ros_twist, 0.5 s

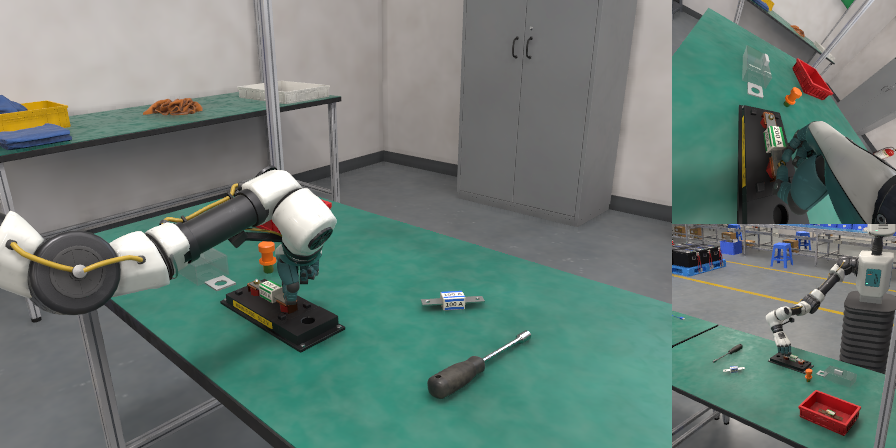R 580 -387 43, 3 10 -99, 74 67 9, 0, tips 18 35 106, 19 57 109, 6 44 74, -10 40 66, -21 39 59. Base. Camera -121 -950 513, 78 51 -35, 53 -84 -4

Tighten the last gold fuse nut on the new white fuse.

twist: {linear: {x: -0.004, y: -0.001, z: 0.000}, angular: {x: 0.03, y: 0.10, z: -1.03}}
gripper: {position: 0.000}
thumb: {thumb_x: 0.000, thumb_y: 0.012, thumb_z: -0.005}
index: {index_x: 0.003, index_y: -0.012, index_z: -0.005}
middle: {middle_x: 0.000, middle_y: 0.000, middle_z: -0.011}
ring: {ring_x: 0.000, ring_y: -0.002, ring_z: -0.009}
little: {little_x: 0.001, little_y: 0.002, little_z: -0.009}
cmd_vel: {linear: {x: 0.000, y: 0.000}, angular: {z: 0.000}}
